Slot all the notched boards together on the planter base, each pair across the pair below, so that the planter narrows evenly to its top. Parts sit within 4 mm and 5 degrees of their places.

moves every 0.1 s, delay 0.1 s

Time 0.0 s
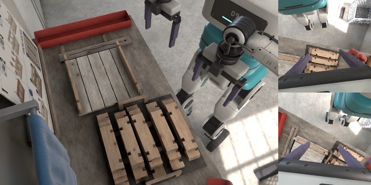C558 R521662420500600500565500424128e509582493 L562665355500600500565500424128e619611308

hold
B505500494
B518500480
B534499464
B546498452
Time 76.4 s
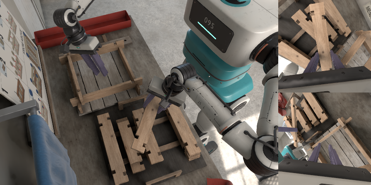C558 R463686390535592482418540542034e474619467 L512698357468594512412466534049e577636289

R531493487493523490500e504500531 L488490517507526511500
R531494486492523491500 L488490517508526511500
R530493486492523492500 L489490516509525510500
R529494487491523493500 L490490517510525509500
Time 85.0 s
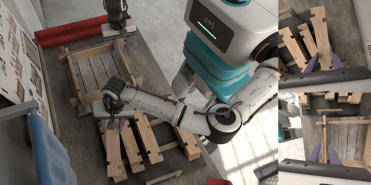C558 R484688415513599501401513490034e479612488 L476701337484599499401484498049e556631304

R508496477499525488500 L515491524502524511500
R508496476498525488500 L515491524503524511500
R507495476496525488500 L515491524504524510500
R506495476495525489500 L515492524505524510500
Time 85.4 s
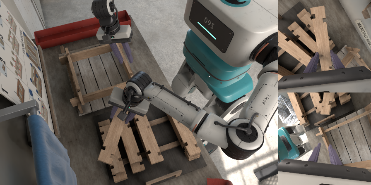C558 R487687407529596494407529522034e478614485 L482698346470595509409469528049e564633297

R506494475494526489500e501503506 L516492524507524510500
R506494474493525489500 L517491524507524510500
R505494474492525490500 L517491525508523509500
R504495474492525491500 L517491526509523508500
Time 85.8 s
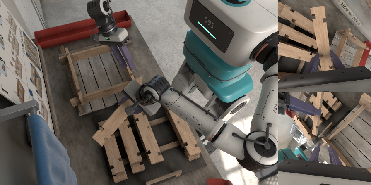C558 R490684395538588473428547551034e478616487 L489694356462588529431452554049e574636291

R503494474491525492500 L518490525509524507500e515511494
R503494474490525493500 L519491524509524507500e510510497
R502494477490522494500 L517492521509521506500e507512499
R501495481491519496500 L514493518508517504500e504511500
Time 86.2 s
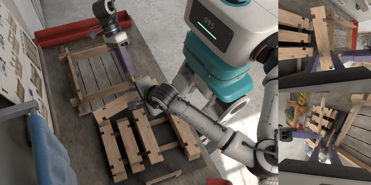C558 R492682384534579448458562566034e480619493 L497690367468578553459438567049e580641288

R500496486493514497500 L511495512506512502500
R500498491496509498500 L507496508504508501500
R500499496498504500500 L503498504502504501500
hold
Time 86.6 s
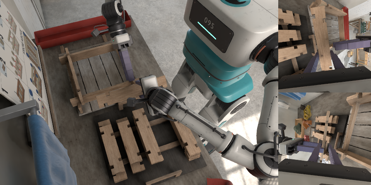C558 R492680377524571434476570567034e481619496 L502687373476571566476430567049e581645289

R500500500500500500500
L500500500500500500500
R500501499
R503509492
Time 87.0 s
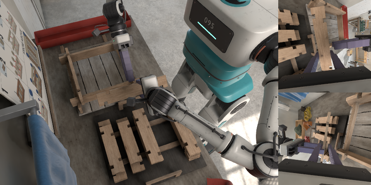C558 R492680377523571433476571567034e481619496 L502688374476571566476430567049e581645289

R505516484
R506519482
R504516484499500500466
R502509491
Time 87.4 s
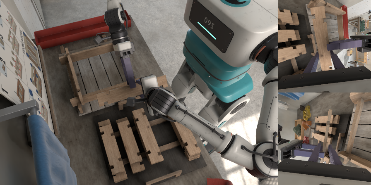C558 R494686371524571434476571567034e478620488 L502688374477571566476430567049e581646289

hold
R500500500
hold
hold
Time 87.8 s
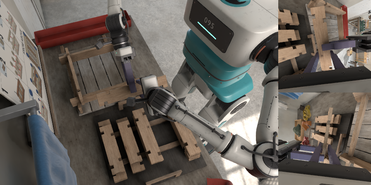C558 R494688369524570433476571566011e478620487 L502688374477571566476430567049e581646289

hold
hold
L500500500500500500523
hold
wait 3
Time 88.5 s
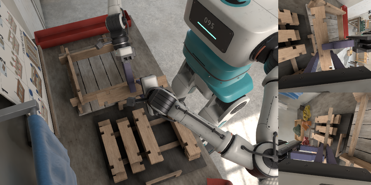C558 R494688369524570433476571566011e477620487 L502688374476571566476430567053e581646289

hold
L501499499
L502495495
R499499501501500500500 L504490489500500500490
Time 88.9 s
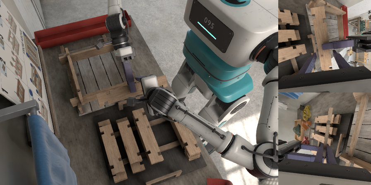C558 R494688369524570433476571566011e478620487 L502687373476571566476430567072e582645288

R495499507503500501500 L508487484498496499500
R490499513505500502500e503492505 L512490481496491498500
R485499521508500503500e504490506 L515499482493484496500
R481499527511500504500e505489508 L518509485490478494500
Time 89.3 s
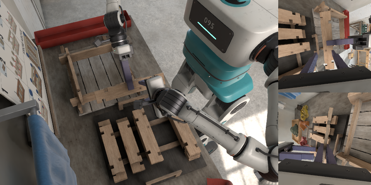C558 R491688374522574437475567570011e478619488 L506683366471574561468433567062e587642286

R476498534514500505500e506487509 L519513486489476493500
R472498539516499505500e506486508 L519513486490475492500
R470498540516499505500 L520513486491475491500
R470498541516499506500 L521514486492475490500
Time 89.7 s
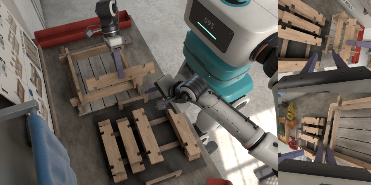C558 R480687389517587454470549582011e481614492 L514688360462585536438448559062e593636283

R470498542516500506500 L521513486493475489500
R470498541515500506500 L522513487494475488500
R470499540514499505500 L523513488495475488500
R470500541513499504500e504493504 L524513487496475488500
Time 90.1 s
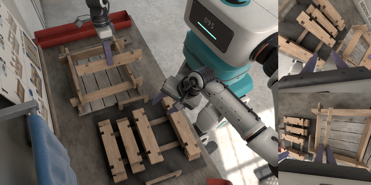C558 R466686409509597477466525591011e483610495 L525695353469594511411467531062e590633284

R470500541511500504500 L524512488497475487500
R470500540510500504500 L525512489498475487500e490495503
R472501538509499504500 L524512490499475487500e493497502
R474501535508499503500 L524512490501476487500
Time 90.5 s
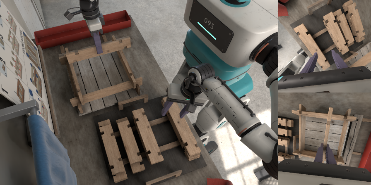C558 R454686424504599490465511593011e484609497 L534699349483599500401483500062e587632285

R477500529507500503500 L522511492502478488500
R482501523506500503500 L518511494502482490500
R489504515 L512513496501489494500
R495507507e498506502 L506513498500494497500
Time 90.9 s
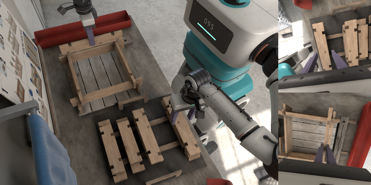C558 R446687436500600499464501593011e485610499 L543704346499600500404499471062e588634285

R498505502501500500500e498505501 L502508499
L500503500
hold
R501499500
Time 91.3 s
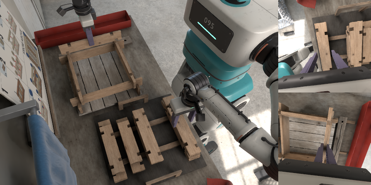C558 R445689437500600500464500593011e485612500 L544707345500600500405500467062e588635285

hold
hold
R500500500
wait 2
R499502499 L500504500
R498505499500499500500 L500508500
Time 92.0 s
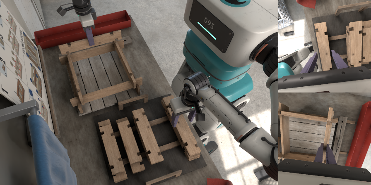C558 R445688437500600500464500593011e485612500 L544707345500600500405500468062e588635285

R498509499 L500511501
R499511500 L499513501
R500511500 L499513501
R500512500 L500512500500499501500
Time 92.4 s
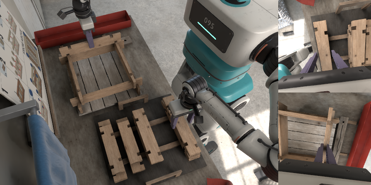C558 R444693437500600500463500593011e484613499 L543712345500600500405500468062e588638285

R500512500 L501510500
R500510500 L500507499
R500506500 L499504500
hold
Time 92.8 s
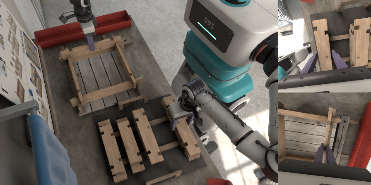C558 R444697437500600500463500593011e483615499 L543716345500600500406500467062e588640285

L500500500
hold
R500502500500500500523 L500500500500500500460
L500500500500500500460
L500500500500500500460
hold
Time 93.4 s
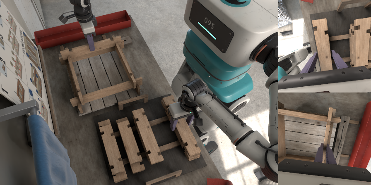C558 R444697437500600500463500593030e483615499 L543716345499600500406499467050e588640285

L500500500500500500490
L500500500500500500490
R500499500 L499499500500500500490
R500496500 L496493499
R500493500 L490488496
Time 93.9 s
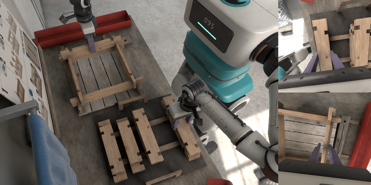C558 R444697437500600500463500593034e483615499 L543715345500600500406500467050e588640285

R500490500 L479491492
R500488500 L468496488500501500500
R500487500 L465503487
R500486500 L468510489
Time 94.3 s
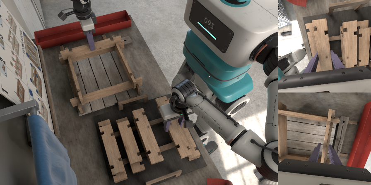C558 R444692437500600500463500593034e484613499 L531714341500600500405500468050e583639287

R500487500 L481517494
R500489500 L493520497
R500491500 L499517499
R500493500 L501511500500500500510
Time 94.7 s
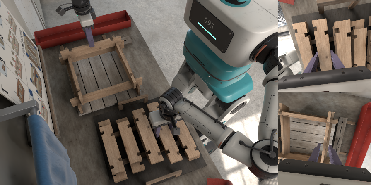C558 R444687437500600500463500593034e484612500 L526721339500600500405500468050e580642288

R500496500 L501505501500500500506
hold
L500501500
hold
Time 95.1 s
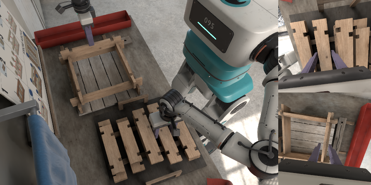C558 R444686437500600500463500593034e485612500 L526723339500600500405500468060e580643289

hold
L500498500
L500489500
L500479500e500486498
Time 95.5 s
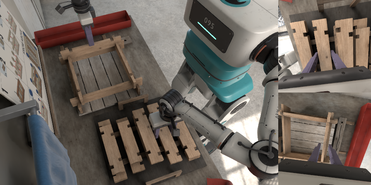C558 R444686437500600500463500593034e485612500 L526722339500600500405500468056e580643289

L502468500
L506463502500500500507
L524473508
L540489514
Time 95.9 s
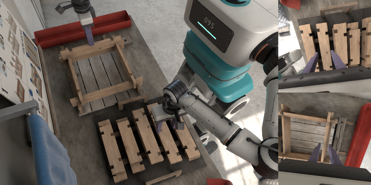C558 R444686437500600500463500593034e485612500 L530708341499600500405499468056e583636287

L540503514
L530512510
L516516505
L505515502
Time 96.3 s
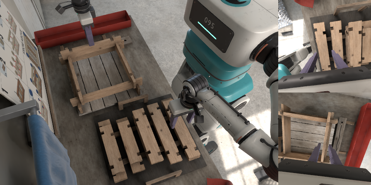C558 R444686437500600500463500593034e485612500 L543711345499600500405499468063e589638285

L501509501
hold
hold
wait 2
L500507499500499499500
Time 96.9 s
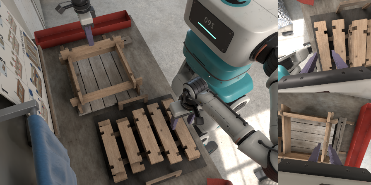C558 R444686437500600500463500593034e485612500 L544713345499600500405500468063e589639285

L501513499
L501515500
L500512500
L500507500
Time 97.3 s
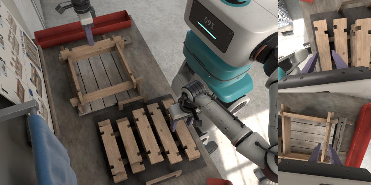C558 R444686437500600500463500593034e485612500 L544719345501600500406500467063e589642285

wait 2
L500500500500500500460
L500500500500500500460
L500500500500500500460
hold
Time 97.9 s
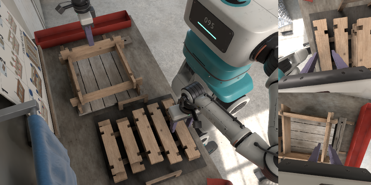C558 R444686437500600500463500593034e485612500 L544720345500600500406500467057e589642285

L500500500500500500460
L500500500500500500490
L500498500500500500490
L499489500500500500490
L494481498e497487499
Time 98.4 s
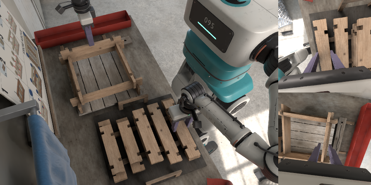C558 R444686437500600500463500593034e485612500 L544719345500600500406500467049e589642285

L477484494
L461491489
L460499488
L468504490
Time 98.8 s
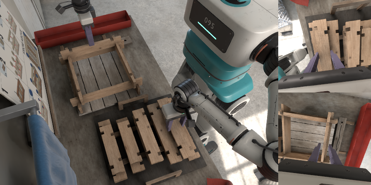C558 R444686437500600500463500593034e485612500 L535713342501600500406501467049e584638286

L482508495
L494510498500500501513
L500507500
hold
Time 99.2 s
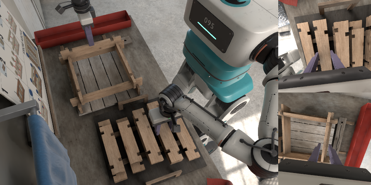C558 R444686437500600500463500593034e485612500 L526716340501600500406501467049e580640288

hold
hold
hold
L500498499
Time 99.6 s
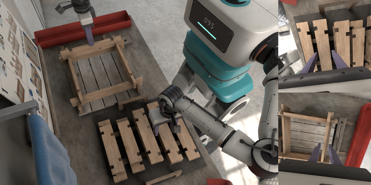C558 R444686437500600500463500593034e485612500 L526717340500600500406501467062e580640288

L500488499
L502478502
L513477513
L525482525e498489500
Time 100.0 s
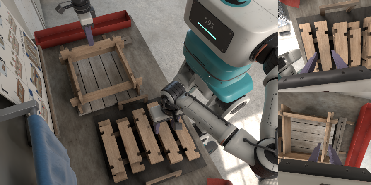C558 R444686437500600500463500593034e485612500 L528709342500600500406500467062e580637288

L530490530
L530499530
L521507520
L510511509
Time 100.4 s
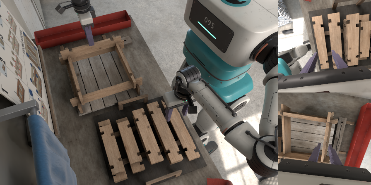C558 R444686437500600500463500593034e485612500 L539707353500600500406500467062e579636288

L503509503
hold
hold
hold
L500500500
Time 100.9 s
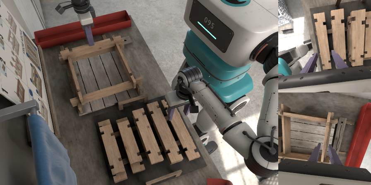C558 R444686437500600500463500593034e485612500 L540710354500600500406500467062e578638289

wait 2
L500508501
L500516501
L500520500
L500520500499500501500
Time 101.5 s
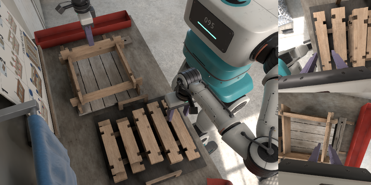C558 R444686437500600500463500593034e485612500 L540714354501600500406501467062e578640289

L500519500
L500515500500500500460
L500508500501500500460
L500503500500500500460
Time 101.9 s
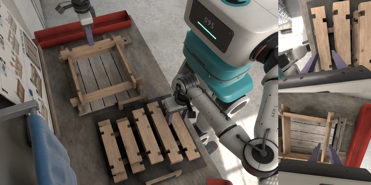C558 R444686437500600500463500593034e485612500 L540722354500600500406500467062e578644290

hold
L500500500500500500460
L500500500500500500490
R501500499 L500498500500500500490
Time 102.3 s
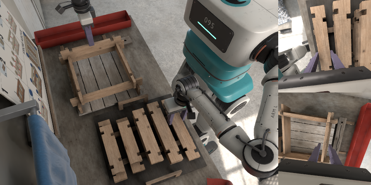C558 R444686437500600500463500593034e485612500 L540722354500600500406500467049e578645290

R504499495498500499500 L500489500500500500490
R508498490496500499500 L500478500
R512497485495501498500 L500465500500501500500
R516497481493501497500 L498458501499503501500
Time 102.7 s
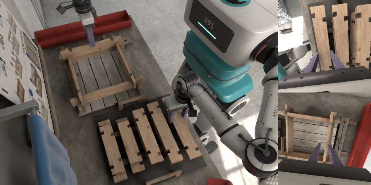C558 R447685434501600496463504593034e485612500 L541716354500600500406500467049e578642289

R520496476491500496500e501499501 L490463503498511505500
R523495472490500496500 L481474506498520509500e492482503
R525494469489501496500 L477482507498524512500
R526494468489501496500 L475486509499525513500
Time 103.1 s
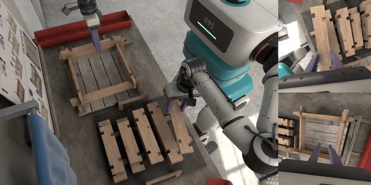C558 R456683423507598483465518592034e485612501 L535701356490599499401490487049e576634290

R526494467488501496500 L475488510501526513500
R526494467488500495500 L476488510502526513500
R526493468488500495500 L477487510503525513500
R526493468488501496500 L476487511504525513500
